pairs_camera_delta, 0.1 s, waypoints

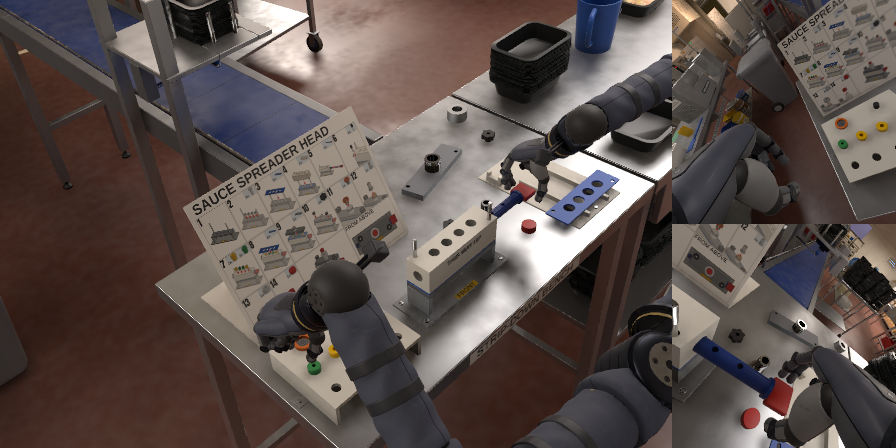R 387 -71 1507, 9 75 65, -69 -43 59, 54, tips 15 12 124, 23 81 126, 6 82 125, -10 40 66, -22 40 59. L -52 179 1054, 9 75 66, 79 35 -51, 14, tips 15 -26 124, 15 -67 125, 6 -43 75, -10 -40 66, -21 -39 60. Base. Camera 1070, -9 -75 -66

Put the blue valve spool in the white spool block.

R: position x=+0 y=+0 z=+0 rotation rx=-0.6 ry=+0.4 rz=-0.5 grip=-10 thumb thumb_x=+0 thumb_y=+5 thumb_z=+0 index index_x=+0 index_y=-5 index_z=+0 middle middle_x=+0 middle_y=-5 middle_z=+0 ring ring_x=+0 ring_y=+0 ring_z=+0 little little_x=+1 little_y=+0 little_z=+1 | L: position x=+0 y=+1 z=+0 grip=-1 thumb thumb_x=+0 thumb_y=-1 thumb_z=+0 index index_x=+0 index_y=+0 index_z=+0 middle middle_x=+0 middle_y=+0 middle_z=+0 ring ring_x=+0 ring_y=+0 ring_z=-1 little little_x=-1 little_y=+0 little_z=+0 | base forward=+0 left=+0 turn_left=+0.0
